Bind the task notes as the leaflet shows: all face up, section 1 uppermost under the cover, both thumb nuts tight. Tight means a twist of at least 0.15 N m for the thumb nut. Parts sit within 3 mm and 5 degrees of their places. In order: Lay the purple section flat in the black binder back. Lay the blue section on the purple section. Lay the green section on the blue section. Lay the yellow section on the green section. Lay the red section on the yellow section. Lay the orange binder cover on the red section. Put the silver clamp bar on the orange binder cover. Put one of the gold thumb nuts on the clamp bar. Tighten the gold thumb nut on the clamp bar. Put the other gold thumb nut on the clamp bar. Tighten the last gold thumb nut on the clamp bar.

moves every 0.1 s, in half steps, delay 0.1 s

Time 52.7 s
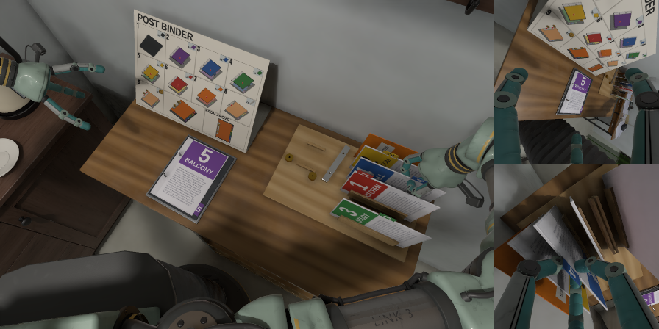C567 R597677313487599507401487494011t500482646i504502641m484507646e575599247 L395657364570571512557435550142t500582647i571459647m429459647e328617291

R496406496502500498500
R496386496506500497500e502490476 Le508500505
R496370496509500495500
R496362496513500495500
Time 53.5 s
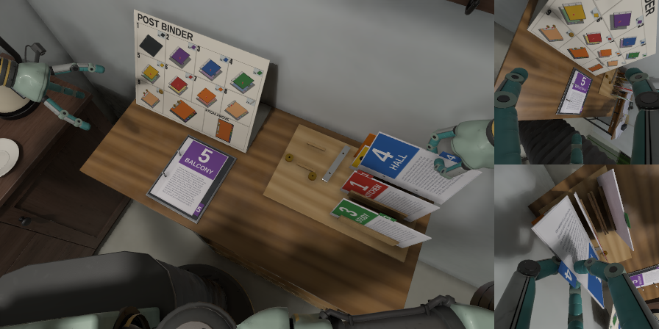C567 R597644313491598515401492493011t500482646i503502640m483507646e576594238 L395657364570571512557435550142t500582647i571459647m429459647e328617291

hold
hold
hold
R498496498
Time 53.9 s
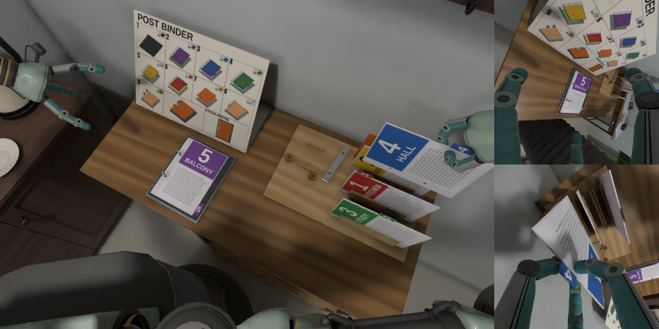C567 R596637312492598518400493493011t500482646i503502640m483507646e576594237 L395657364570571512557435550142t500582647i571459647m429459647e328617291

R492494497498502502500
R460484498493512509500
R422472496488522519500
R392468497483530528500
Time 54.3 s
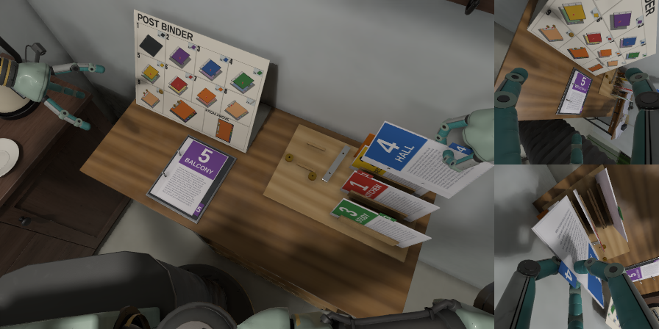C567 R594636312490598516401490496011t500482646i503502640m483507646e576594238 L395657364569571512557435550142t500582647i571459647m429459647e328617291

R378470496481532532500
R376476495480532536500
R378484496480532536500
R380494496480530538500
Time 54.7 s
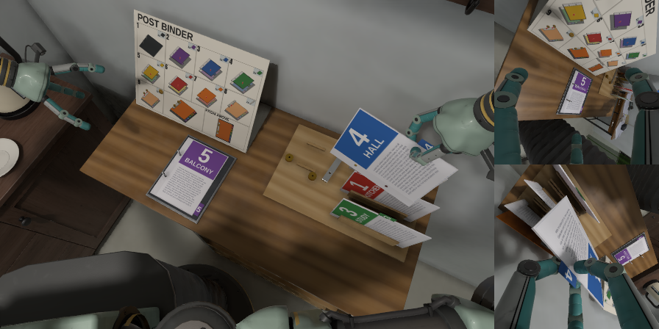C567 R578632312478597510403477512011t500482646i503502640m483507646e575593239 L394657364570571512557435550142t500582647i571459647m429459647e328617291

R382504496480530540500
R382516496482530542500e502514502
R384524496484530543500
R386536496484528543500
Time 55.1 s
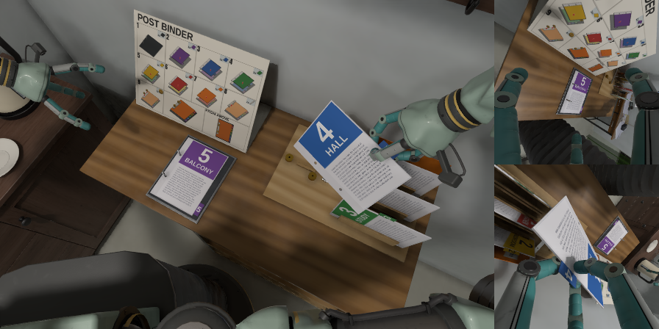C567 R557633311457590504415459533011t500482646i503502640m483507646e575594240 L395657364569571512557435550142t500582647i571459647m429459647e328617291

R388544497486528543500
R388554497487528545500
R390562497487530545500
R390572499489530545500
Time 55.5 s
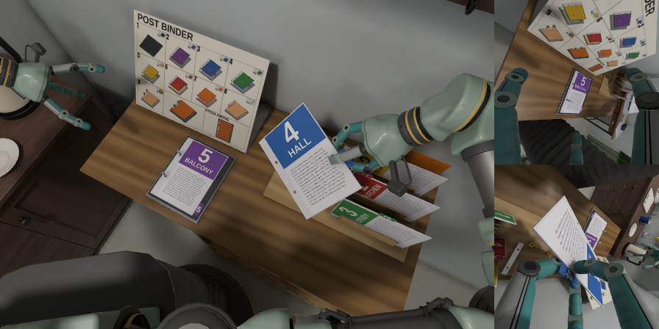C567 R538640311439579505432445549011t500482646i503502640m483507646e576596238 L395657364570571512557435550142t500582647i571459647m429459647e328618291

R392578499490532543500
R391586501492532543500
R391590501494534544500
R389594503494534542500
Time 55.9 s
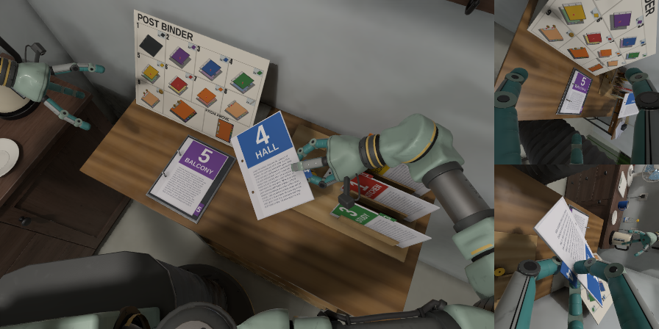C567 R521652311423563511455435562011t500482646i503502640m483507646e576597236 L395657364570571512557435550142t500582647i571459647m429459647e328618291

R391596503494534540500
R397590504494534536500
R405584502495532532500
R413576503495532528500
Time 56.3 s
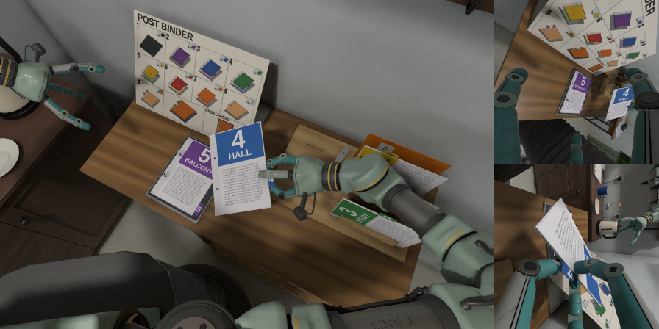C567 R503666313414546523482431570011t500482646i503502640m483507646e575600242 L395657364569571512557435550142t500582647i571459647m429459647e328618291

R415570503496530524500
R417568502494530521500
R413566501494530521500
R409564503492532521500
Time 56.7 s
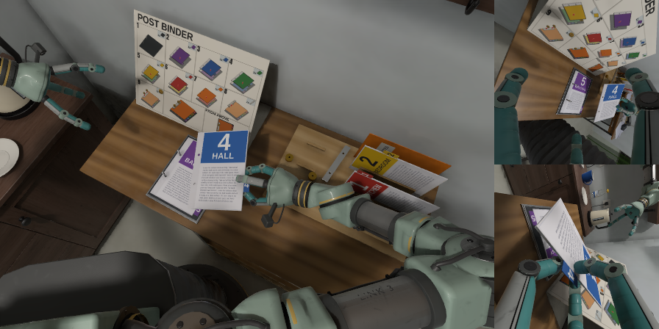C567 R491675314413535534501432573011t500482646i503502640m482507646e573606252 L395657364569571512557435550142t500582647i571459647m429459647e328618291

R403562504492534521500
R395560505490538523500
R391558507490540523500
R404558510492534517500
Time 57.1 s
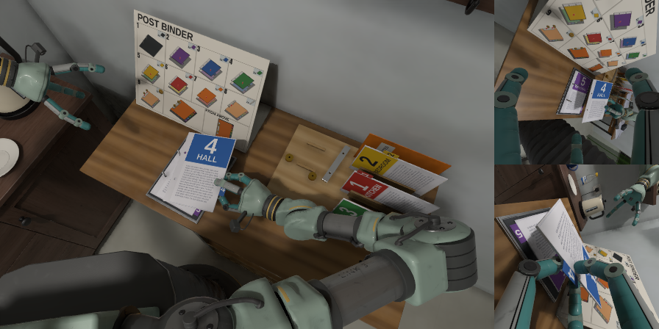C567 R475686315417525549525438574011t500482646i503502640m482507646e568619262 L395657364569571512557435550142t500582647i571459647m429459647e328618291

R424558512493524511500
R455544511
hold
hold
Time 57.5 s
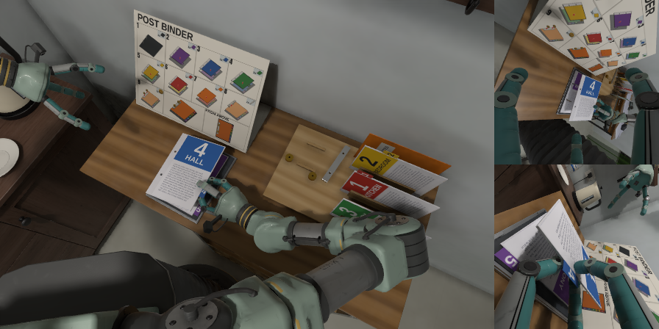C567 R463694317422522559538443572011t500482646i503502640m482507646e561635266 L394657364570571512557435550142t500582647i571459647m429459647e328618291

hold
hold
hold
R494504503504508498500e490518495
R489512507506514499500
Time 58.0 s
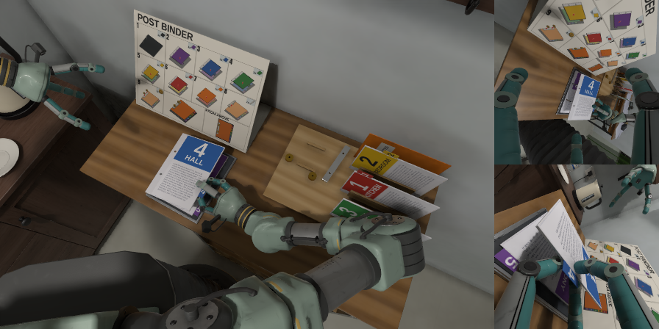C567 R463695317422522559539443572011t500482646i503502640m482507646e560636267 L395657364570571512557435550142t500582647i571459647m429459647e328618291

R489518505506514499500
R494518501
R498518500500504498500
R498518498498502496500
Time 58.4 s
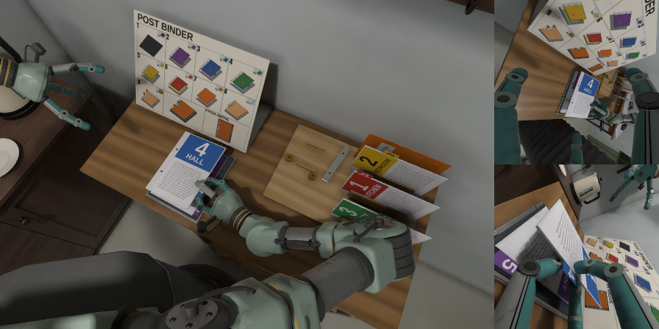C567 R462698319426521564543441568011t500482646i503502640m482507646e558641266 L394657364570571512557435550142t500582647i571459647m429459647e328617291

R498520500495500489500
R496524500493500485500
R494518499493500487500
hold
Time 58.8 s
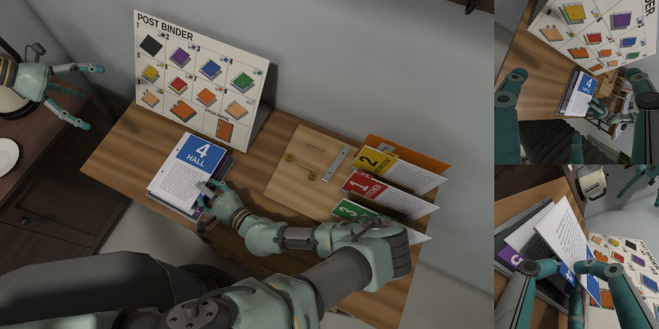C567 R462702319428526564540440569011t500482646i502502640m482507646e557642266 L395657364570571512557435550142t500582647i571459647m429459647e328617291

R496502498
hold
hold
R498488498502500502500
R500478498504500504500
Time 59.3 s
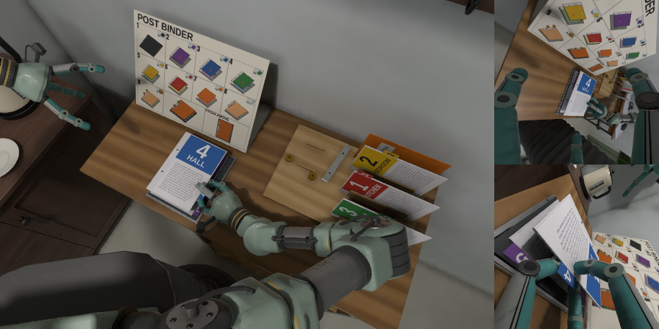C567 R462703319429529564539440570011t500482646i502502640m482506646e556642267 L395657364570571512557435550142t500582647i571459647m429459647e328617291

R500470496505500507500
R502466496505500509500
R503466494505500509500
R504466496505500509500
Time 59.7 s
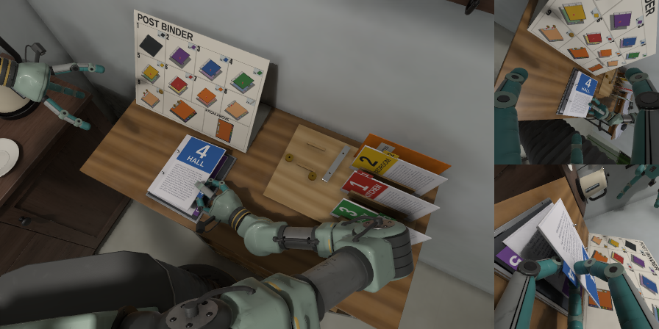C567 R462700319428525564540440569011t500482646i503502640m482506646e557641266 L395657364570571512557435550142t500582647i571459647m429459647e328617291

R503474494
hold
R500492496502500502500
hold
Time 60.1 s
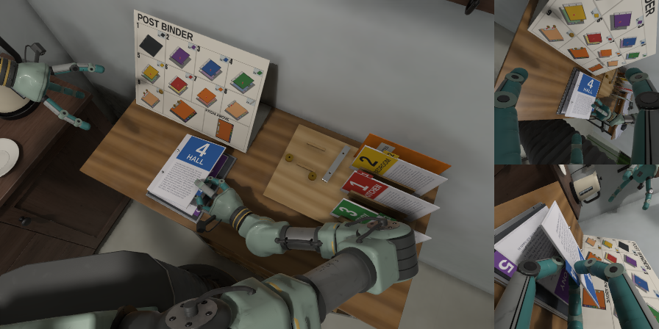C567 R462696319427522565543441568012t500482646i503503640m482506646e559639265 L394657364570571512557435550142t500582647i571459647m429459647e328617291

hold
hold
R503486494
R505476492
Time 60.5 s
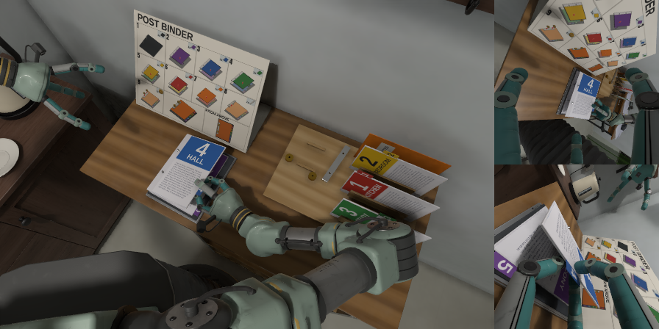C567 R462695319427521565543441568012t500482646i503503640m482506646e558640265 L394657364570571512557435550142t500582647i571459647m429459647e328617291

R507476493
R505482494
hold
hold
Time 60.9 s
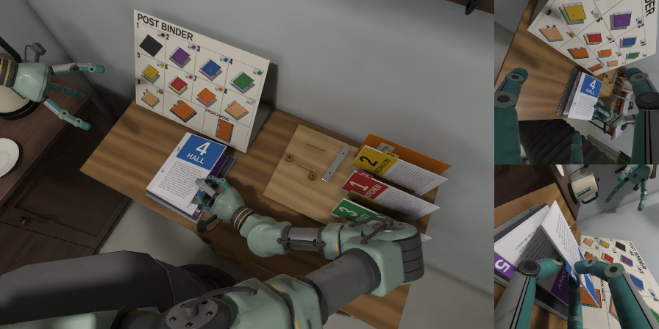C567 R463693318427521565543441568012t500482646i503503640m482506646e560638264 L394657364570571512557435550142t500582647i571459647m429459647e328617291

hold
R498508498506500505500
R496518500509502507500
R494528499513502509500
R494526499513502511500
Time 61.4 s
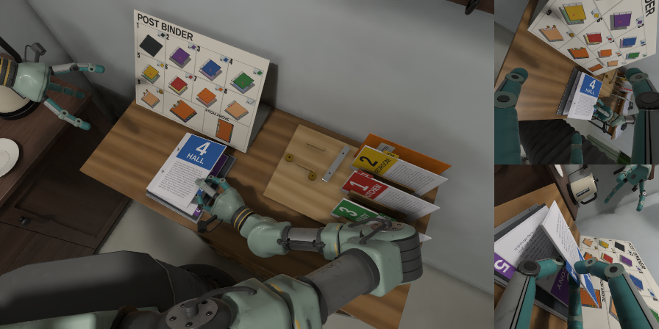C567 R463694318427519565544440567012t500482646i503503640m482506646e559639264 L394657364570571512557435550142t500582647i571459647m429459647e328617291

R496522498
R498516498506500505500
R498512496
R498514496500500498500
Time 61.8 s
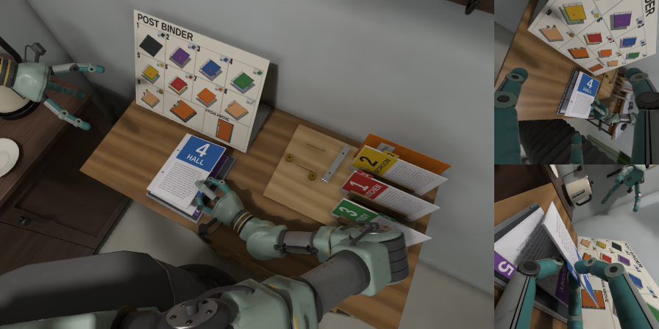C567 R462698319426512567547439563012t500482646i503503640m482506646e556644264 L394657364570571512557435550142t500582647i571459647m429459647e328617291

R496516500495500489500
R494518501488500479500
R492512501488500479500
hold
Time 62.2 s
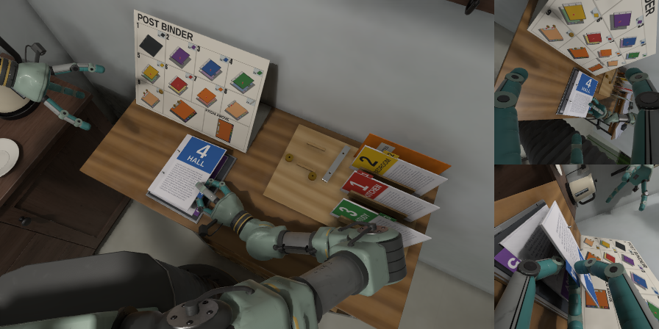C567 R462701319427516566545438564012t500482646i503503640m482506646e556645265 L395657364570571512557435550142t500582647i571459647m429459647e328617291

R496500498
hold
hold
hold
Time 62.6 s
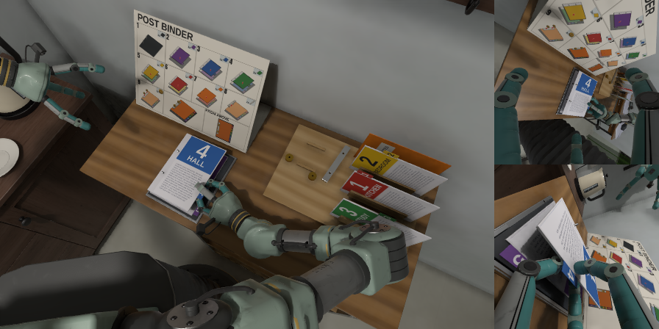C567 R461702319428523566541438567011t500482646i502502640m482506646e556644265 L395657364570571512557435550142t500582647i571459647m429459647e328617291

hold
hold
hold
R498498496
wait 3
R498496496
R497496494
hold
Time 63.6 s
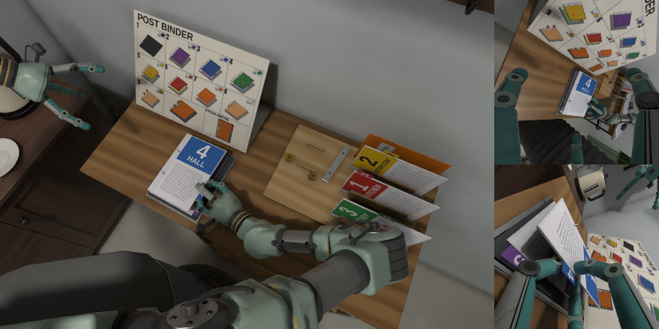C567 R461702318428523565541438567011t500482646i502502640m482506646e556644265 L395657364570571512557435550142t500582647i571459647m429459647e328617291

hold
hold
hold
Rt500501500i514507507m503502500
Ri517508508m504503500
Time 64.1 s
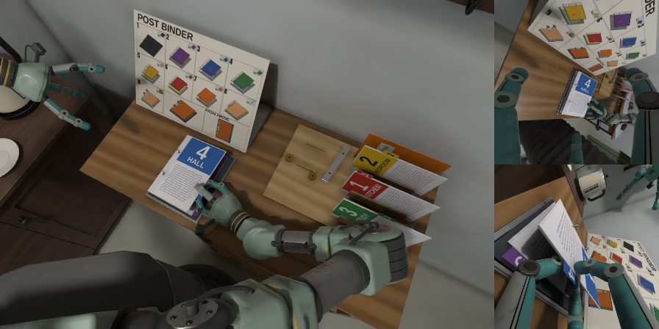C567 R461702318428523566541438567012t500482646i503503640m482506646e556644265 L394657364570571512557435550142t500582647i571459647m429459647e328617291

Ri517509508m504503500
R500498498i507503503
Ri499500500
R500498496i496498499
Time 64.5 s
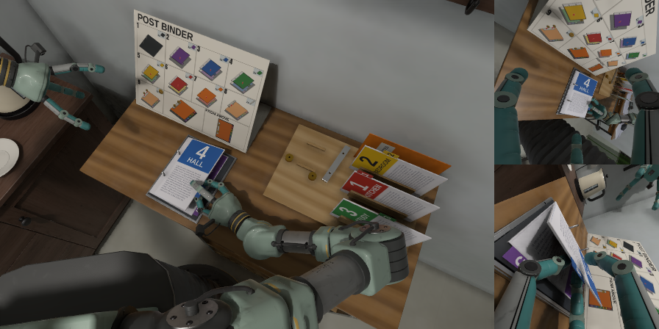C567 R461702318428523565541438567022t500483646i519511648m485509647e556644265 L394657364570571512557435550142t500582647i571459647m429459647e328617291

R505496494
R507494489
R514492483
R518490478
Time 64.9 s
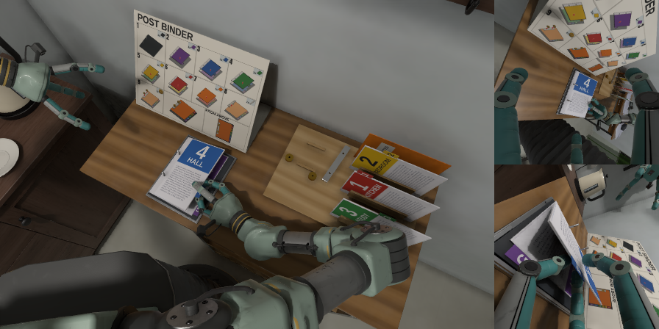C567 R462702317428523566541438567019t500483646i515509647m485509647e557644264 L394657364570571512557435550142t500582647i571459647m429459647e328617291

R523488474
R529486473502498500500
R542482466504494496500m500499500
R558478460507488493500
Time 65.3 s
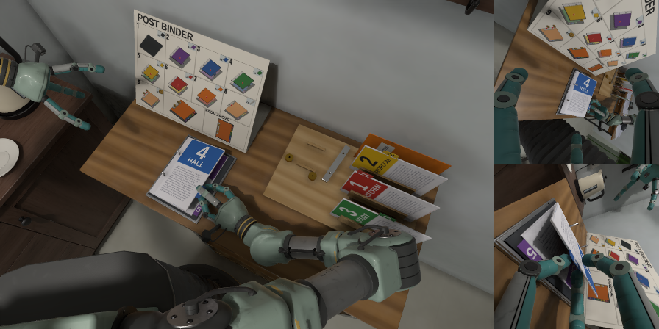C567 R466700314428523565540437567019t500483646i515509647m485509647e559641262 L395657364570571512557435550142t500582647i571459647m429459647e328617291

R581468454509478487500
R600460450512468479500
R614452451515462473500m499500500
R618448452517460472500
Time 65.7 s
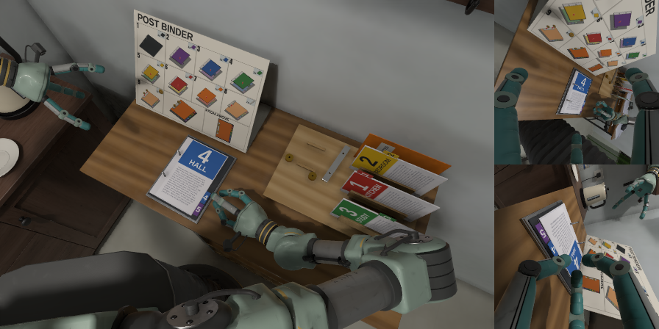C567 R479696307422525558527431567019t500483646i515509647m485509646e566630257 L395657364570571512557435550142t500582647i571459647m429459647e328617291

R619444454515458469500
R617440454515458467500
R617438456514460465500
R615438458512462463500
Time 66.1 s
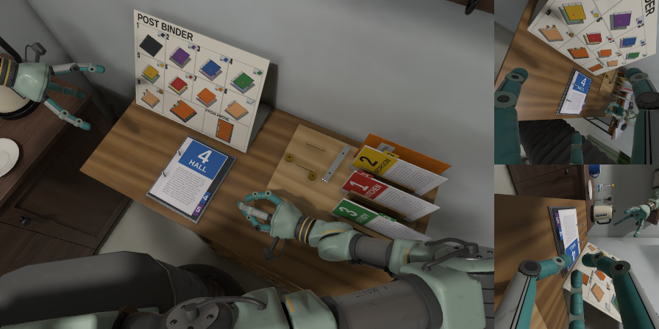C567 R495688301417533545505424564019t500483646i515509647m485509647e573610250 L395657364570571512557435550142t500582647i571459647m429459647e328617291

R613438461512462463500
R610438463510462461500
R608438467510464461500
R606438469508464459500
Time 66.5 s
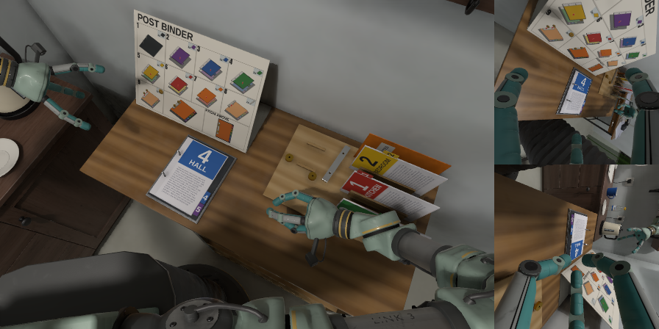C567 R513679295417546530477421557019t500483646i515509647m485509647e575593239 L395657364570571512557435550142t500582647i571459647m429459647e328617291

R603442472508466459500e492432461
R601444476508466457500e489436467
R599448480508468457500
R598452482508468457500
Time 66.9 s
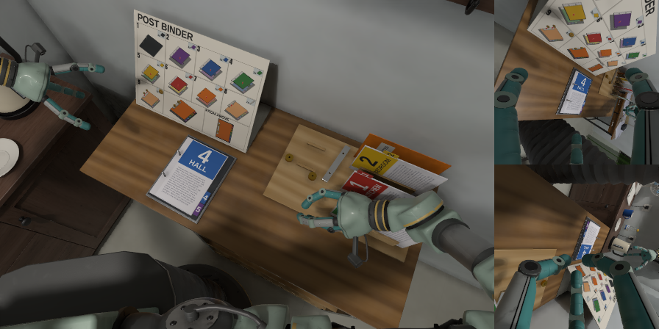C567 R532670291426565517447428544019t500483646i515509647m485509647e574581232 L395657364570571512557435550142t500582647i571459647m429459647e328617291

R594458486508470457500
R592462487508470457500
R589468491509470455500
R589474493509470455500
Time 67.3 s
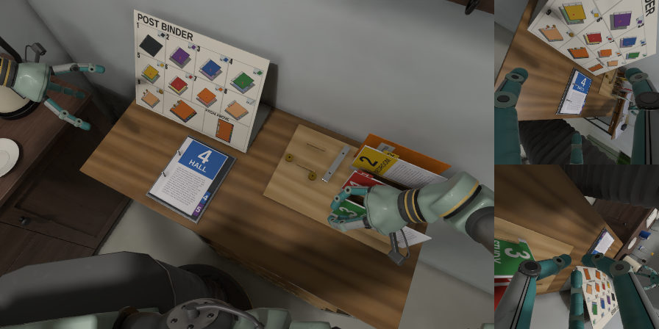C567 R548664289441580510425441531019t500483646i515509647m485509647e572572230 L395657364570571512557435550142t500582647i571459647m429459647e328617291

R587482495509470455500
R587490497508470457500
R585498499508470457500
R584504503509470455500
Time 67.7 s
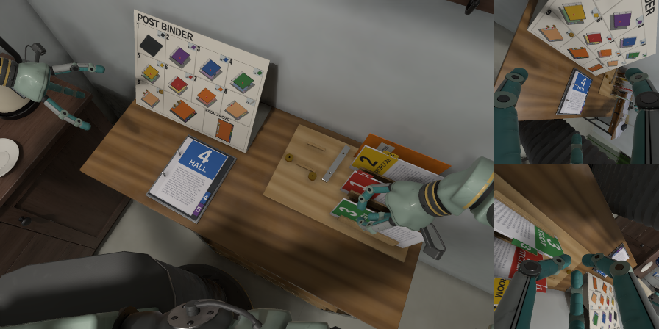C567 R561662288458590506411457516019t500483646i515509647m485509647e570566230 L395657364570571512557435550142t500582647i571459647m429459647e328617291

R582512502509470455500
R576516504508472457500
R554512502507480469500
R530506501
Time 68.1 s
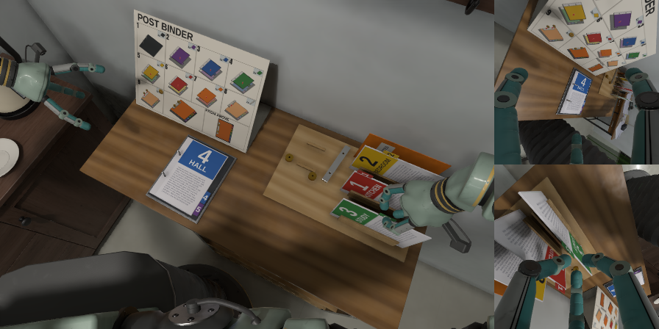C567 R576665289482598506402482498019t500483646i515509647m485509647e569563232 L395657364569571512557435550142t500582647i571459647m429459647e328617291

hold
hold
hold
hold
R500522498
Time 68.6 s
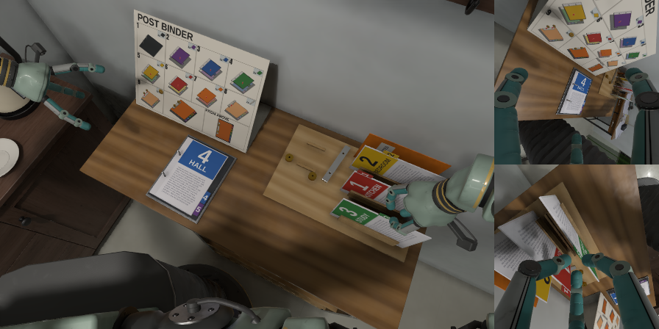C567 R579665290487599507401487494019t500483646i515509647m485509647e569563233 L395657364570571512557435550142t500582647i571459647m429459647e328617291

R500548498500500498500
R500570498
R500574496
R497558492
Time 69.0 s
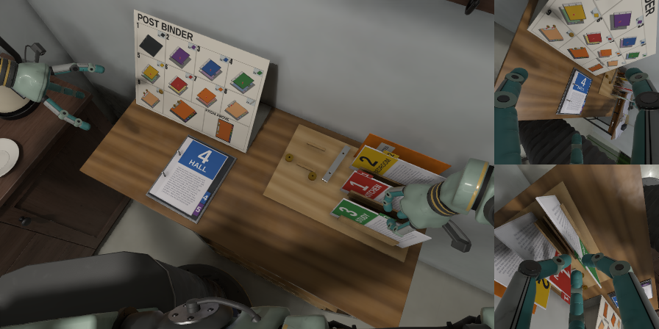C567 R579671290487599507401487494019t500483646i515509647m485509647e570566234 L394657364570571512557435550142t500582647i571459647m429459647e328617291

R491538485
hold
R493504489
hold
